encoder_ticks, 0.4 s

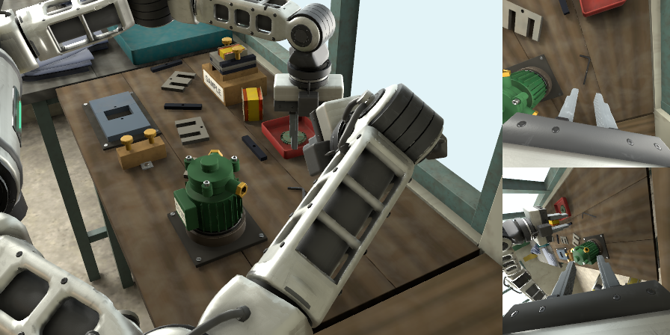R joints 90 58 -71 91 -53 82 36, 463 -188 273, 0 71 -71, 0 -71 -71, 40. L joints 101 5 -103 56 106 -86 -65, 546 22 157, 0 -1 -100, 91 -42 0, 30. Torso joints 373. Base. Camera 214 -665 679, 25 76 -60, 94 -34 -3
3067,2711,1235,3082,1446,2983,2456,40,3198,2105,875,2687,3254,1070,1305,30,373,0,0,2048

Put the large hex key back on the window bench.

3067,2711,1235,3082,1446,2983,2457,40,3253,2093,902,2648,3283,1002,1286,30,373,0,0,2048
